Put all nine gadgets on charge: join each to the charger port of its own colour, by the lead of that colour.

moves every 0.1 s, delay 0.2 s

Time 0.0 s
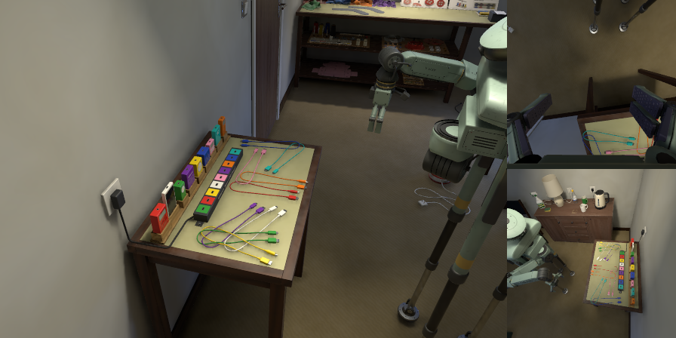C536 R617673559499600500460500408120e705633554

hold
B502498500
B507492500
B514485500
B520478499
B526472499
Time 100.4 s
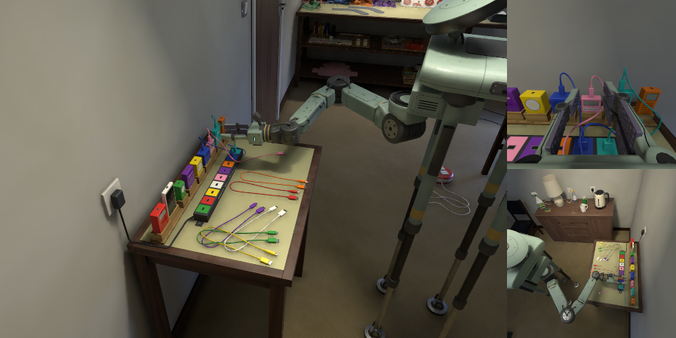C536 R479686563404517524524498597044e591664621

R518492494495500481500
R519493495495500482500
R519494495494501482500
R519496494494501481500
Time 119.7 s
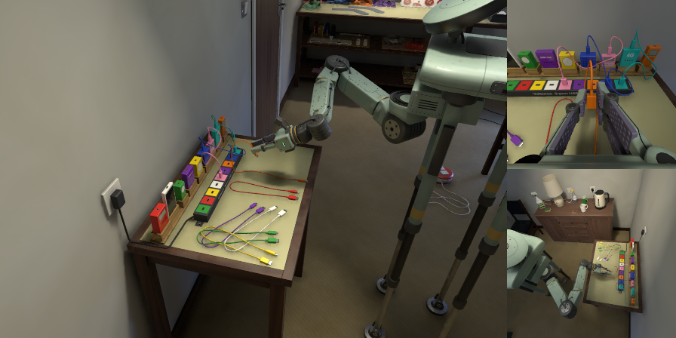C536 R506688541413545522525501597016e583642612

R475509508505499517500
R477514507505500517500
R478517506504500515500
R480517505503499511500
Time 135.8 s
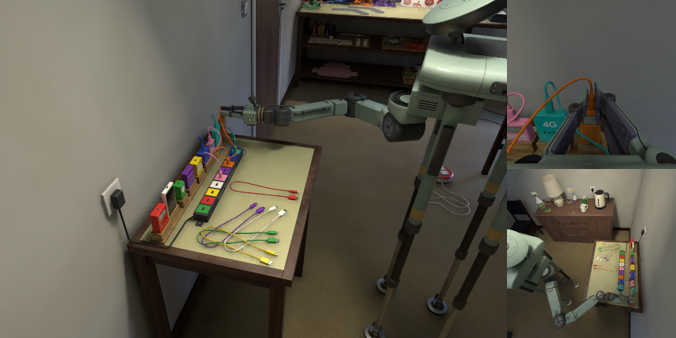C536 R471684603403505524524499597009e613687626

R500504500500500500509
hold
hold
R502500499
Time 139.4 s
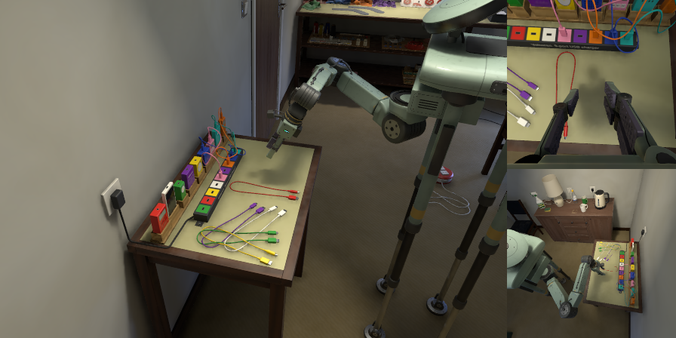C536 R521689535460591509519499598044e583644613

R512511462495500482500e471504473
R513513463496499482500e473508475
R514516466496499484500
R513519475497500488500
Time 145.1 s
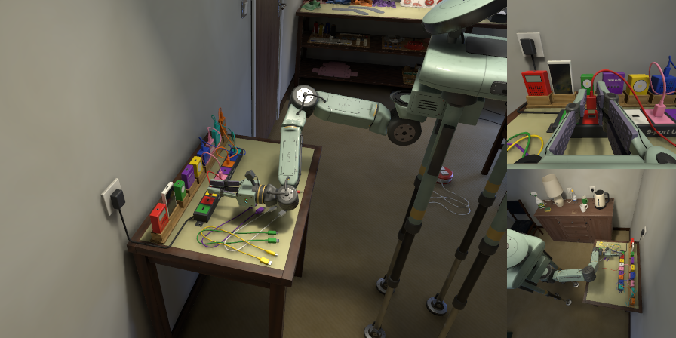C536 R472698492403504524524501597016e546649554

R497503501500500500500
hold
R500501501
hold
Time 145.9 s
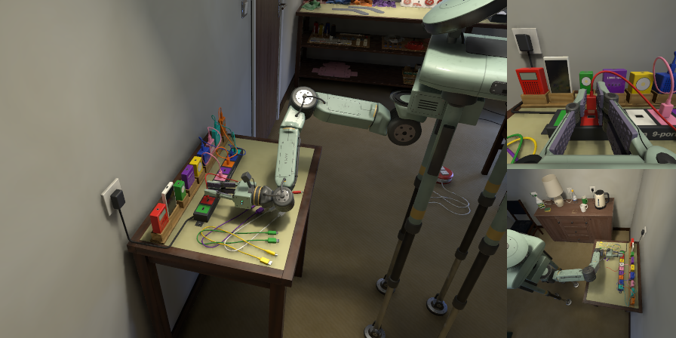C536 R469700493403504524524501597016e546650553

R500507500
R500505499
R500505499
R500506500
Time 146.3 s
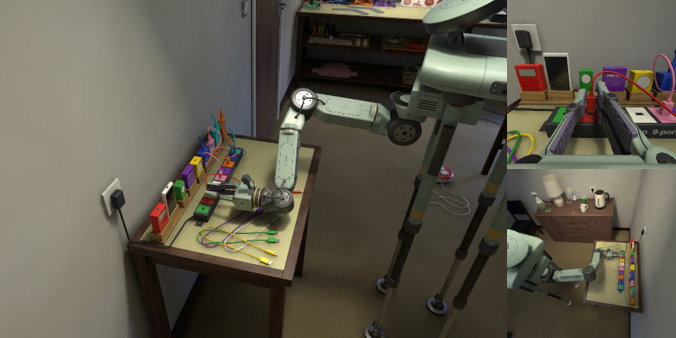C536 R469702493403503524524500597016e546651553

R500507500
R500508500
hold
hold
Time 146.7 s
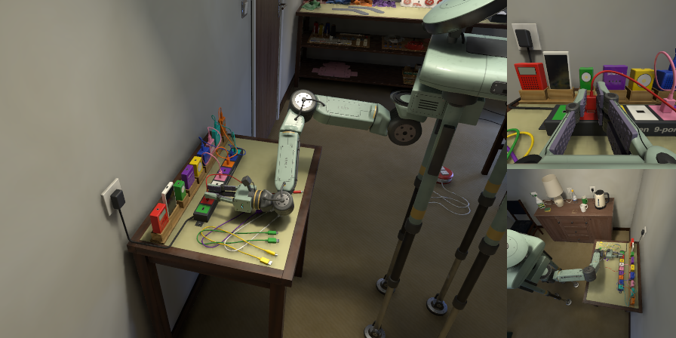C536 R469704493403502524524500597016e546653552

R499510500
R499513500
R500514501
R500514501
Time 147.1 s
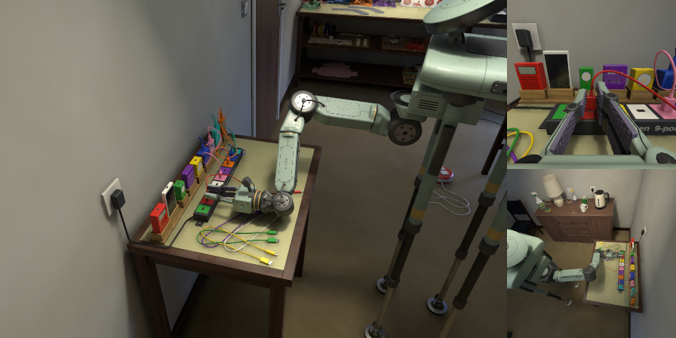C536 R469704493403502524524500597016e546654552

hold
hold
R499509500
R499505500
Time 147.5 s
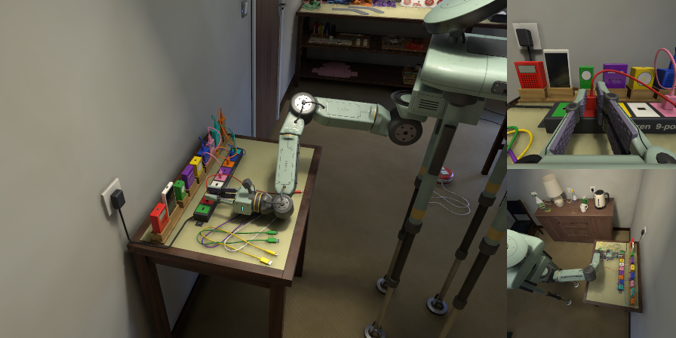C536 R469705493403500524524500597016e545655551

R500501500
R500499500
R500498500
hold
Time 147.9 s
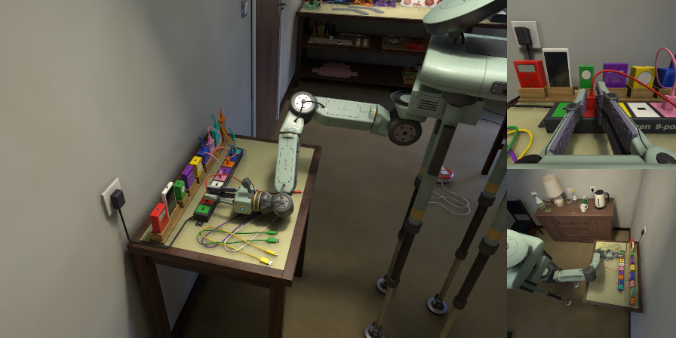C536 R469705493403503524524500597016e546654552

hold
R501499500
R501500500500500500510
R500500500500500500509
hold
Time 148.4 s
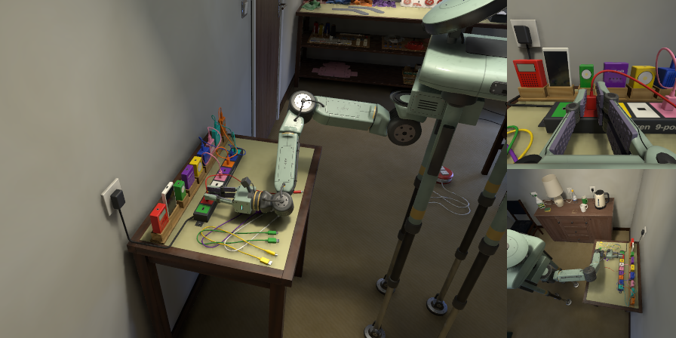C536 R469705493403504524524500597016e546654552

R500501500
R502500499
R512494497e501492499
R522487494500500499535e502487500
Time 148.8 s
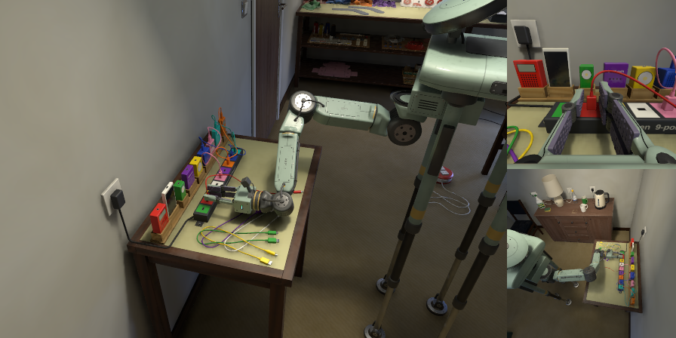C536 R469705493403504524524500597025e546654552

R527479492499499496500e504481505
R528474493499499492500
R527476493498499486500
R525481494497499482500
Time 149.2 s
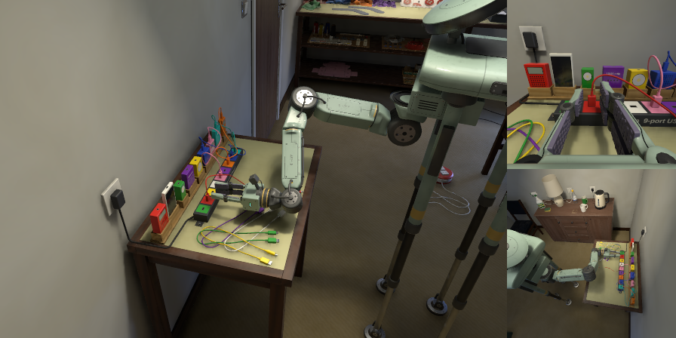C536 R477700491403506523523500597031e547648553

R525485494497498481500
R525488495498497481500
R525491499498497481500
R524493504497498481500
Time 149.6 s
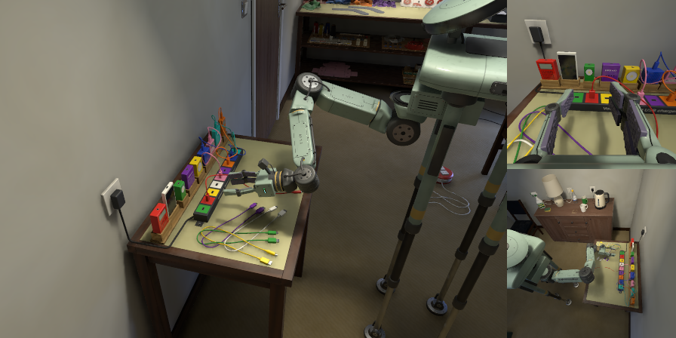C536 R489691488407530520520498598060e550639560

R523494509497498480500
R521496512497498480500e511494523
R520497514497498481500e512495524
R520497515497498481500
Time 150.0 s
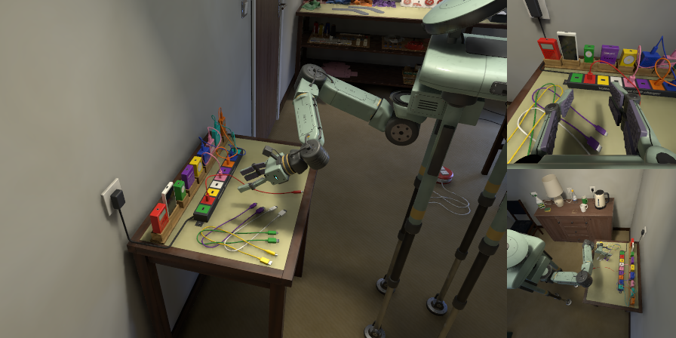C536 R499687490418556515515495599060e554635569

R519497516498498481500
R519498517498498480500
R519498517497498480500
R519497516497498481500
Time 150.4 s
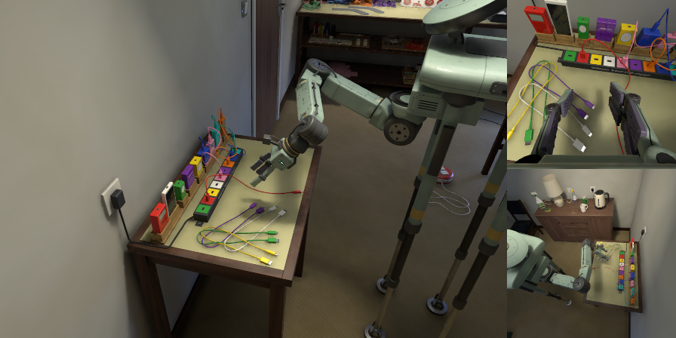C536 R508686496437577511511495599060e558634579

R519497516497498481500
R520497517497498480500
R521497518498498481500e506507513
R522498518498498481500e506506512
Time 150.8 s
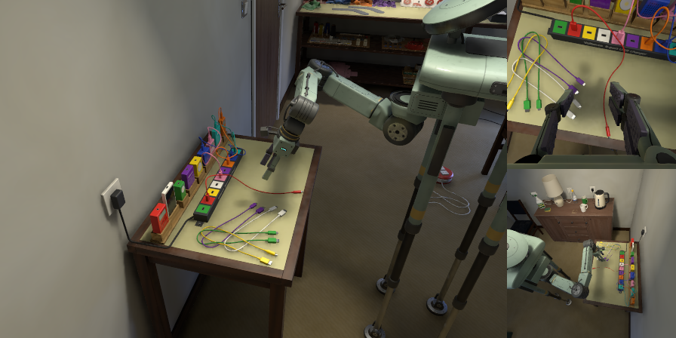C536 R517684504462592505506496600060e562637587

R522500518498498481500e506509513
R522505516498498483500e505510511
R519511513498499487500e507504510
R515515508499499491500e508497508
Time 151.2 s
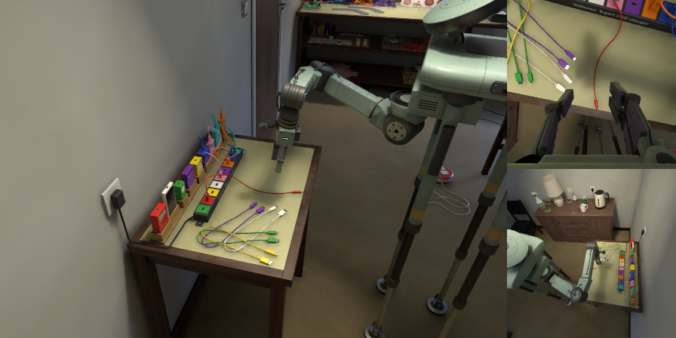C536 R527683512489599501501499600060e564641593

R511514505e506498506
R506511502500500498500e502501503
R502507500
hold
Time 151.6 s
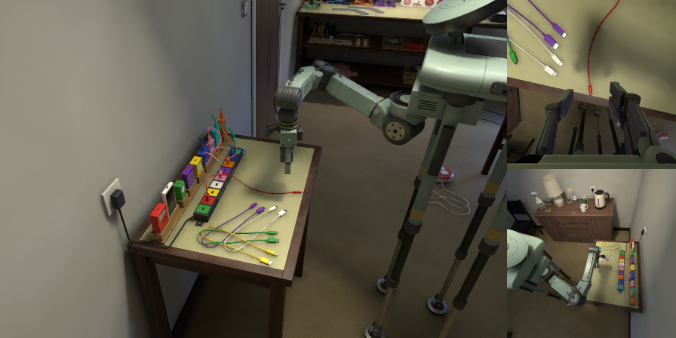C536 R534689516504600500499500600060e567642597

R500500500
hold
R501502500500500500460
R504514499500499500500
R508527498500497500500
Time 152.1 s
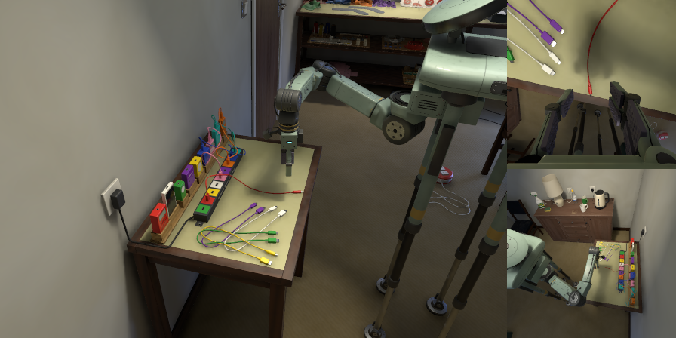C536 R534691516504600500500500600060e567642598

R511536498500496500500e500516505
R511539497500496500500e499516503
R509537498500496500500e498516501
R505530498
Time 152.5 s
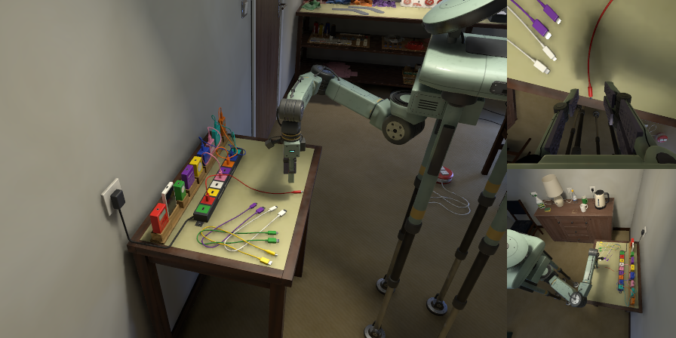C536 R537701515505600500496500600038e567647599

R503521499
R501514500
R500507500
hold
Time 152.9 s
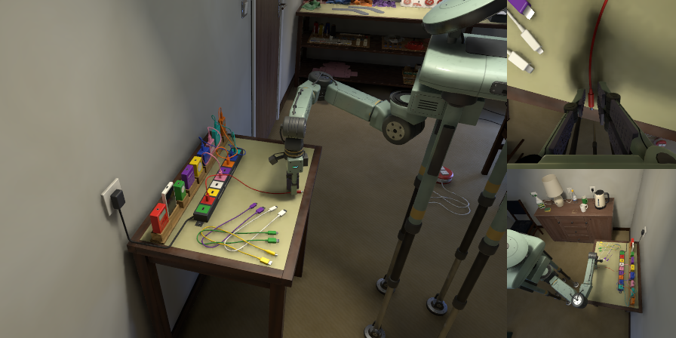C536 R540714514505600500492500600020e566654600

R500503500500499500480
hold
hold
hold
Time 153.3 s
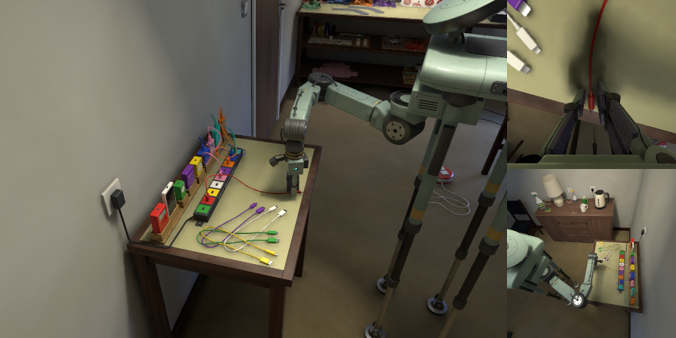C536 R540716514504600500492500600019e566654600

R500502499
hold
hold
hold
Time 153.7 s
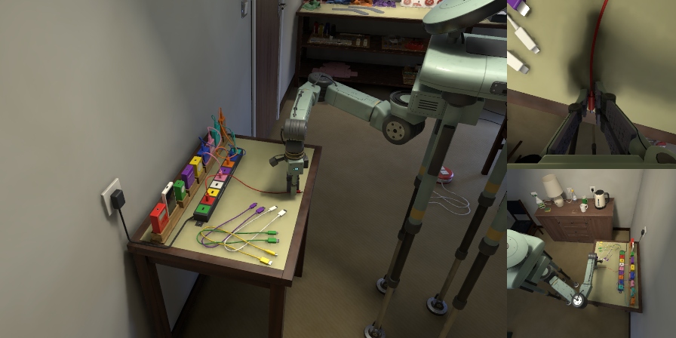C536 R540716515504600501492500600010e566654600

R499489498500501502500
R496475497500501504500
R487465491501501509500e498476492
R477463483502502514500e493470483
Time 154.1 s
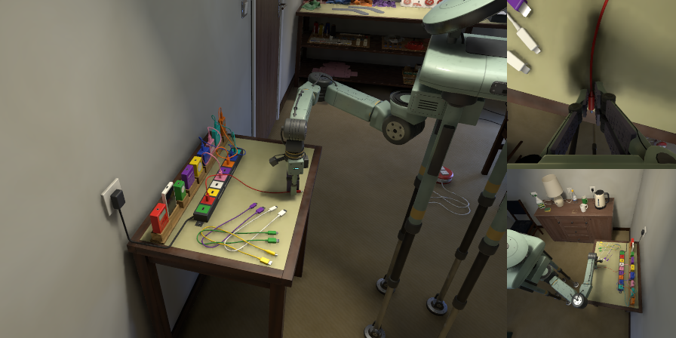C536 R540714514503600501492500600009e566654600

R468468476502503516500e488474476
R461475471501503517500e485479471
R460479470501502518500e486481470
R460480471502502519500e487482469
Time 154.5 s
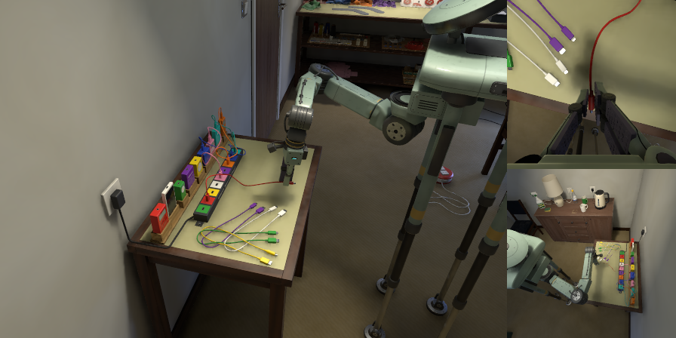C536 R530699507484599503496497600009e563642593

R461480472502503519500e488486469
R461480472502503520500e485500469
R461481472502503520500e485503469
R462482473502503519500e489495469
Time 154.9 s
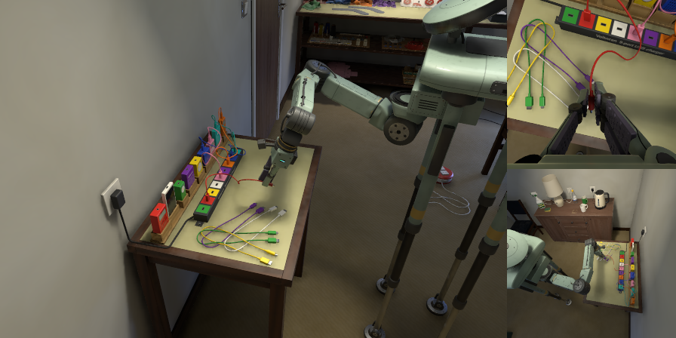C536 R513690494459591506501494600009e558635578

R464481474502502519500e492492468
R463480473502502520500e490502467
R462481473502502520500e489509467
R463482473502503520500
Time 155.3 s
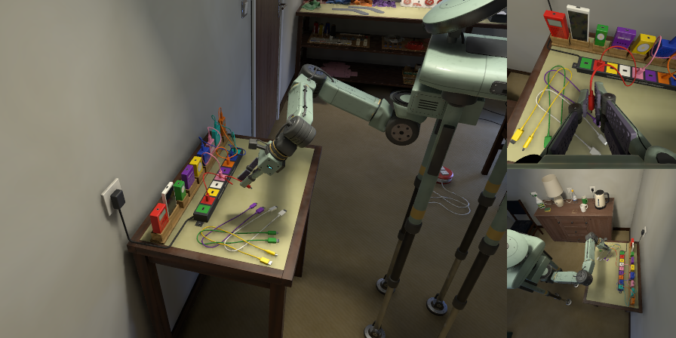C536 R497681482435575511507492599009e553634564

R462480472502503520500
R462480473502502519500
R460482474502502519500
R457485475502502520500
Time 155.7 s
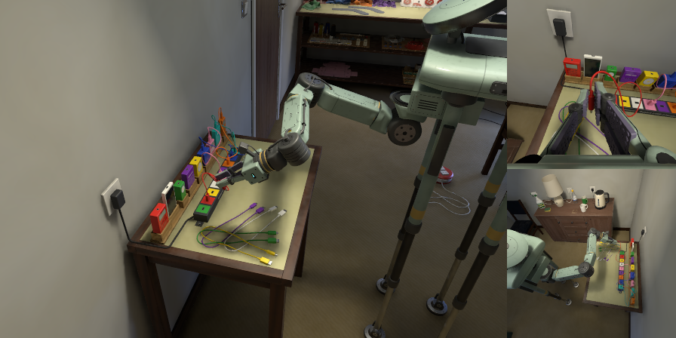C536 R480672469417553516514493599009e549636547

R454495480502502519500
R451507487502502519500e498522466
R453518497502502517500
R457526505502501515500
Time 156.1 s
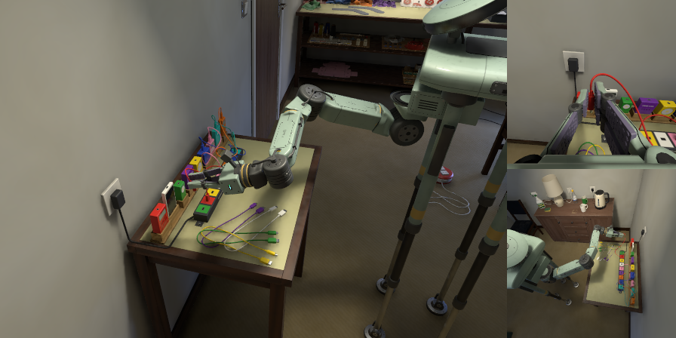C536 R462666458406528520520495598009e548641530

R466527508501501511500
R473524508501500508500
R481518506
R487514505
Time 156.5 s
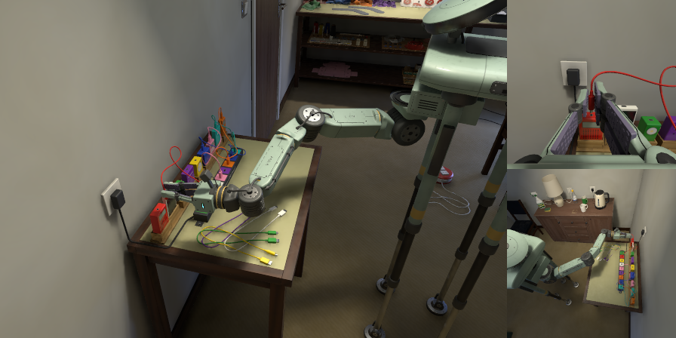C536 R443675458403506524524499597009e548653519

R492509504
R495506503
R497504502
R498502501
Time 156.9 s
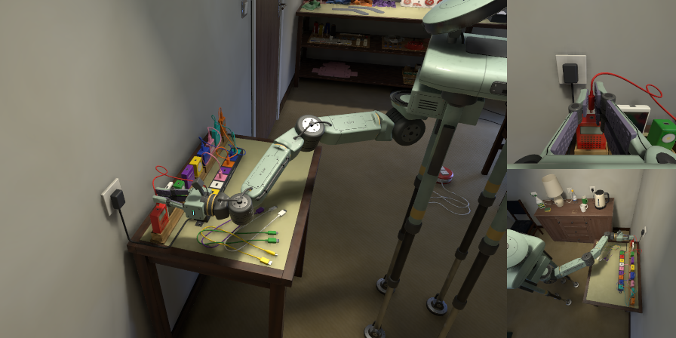C536 R437680459403502523523499597009e548659516

hold
hold
hold
R500504500
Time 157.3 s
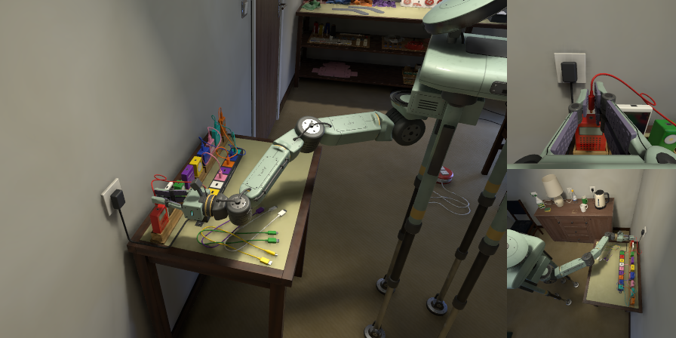C536 R436681460403503523523499597009e548660516

R499507500
R499507499
R500506499
R501505500
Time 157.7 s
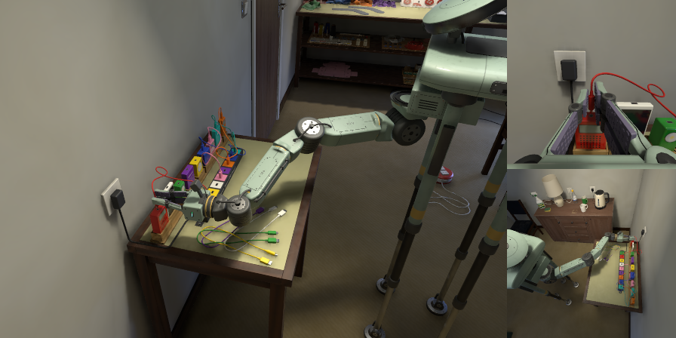C536 R436683460403503523523499597009e548661516

R500506500
R500507500
R500508500
hold
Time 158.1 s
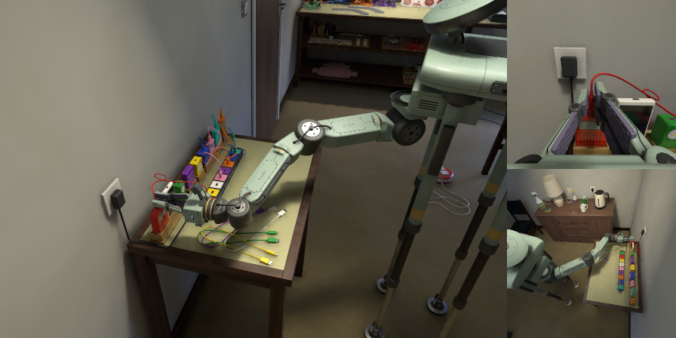C536 R436685460403502523523499597009e548662515

hold
R500507500
R500510500
R500513500
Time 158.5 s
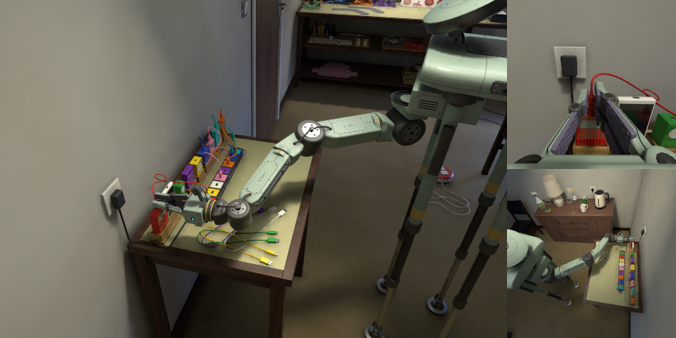C536 R436685460403501523523499597009e548663515

R499515500
R500514500
hold
hold
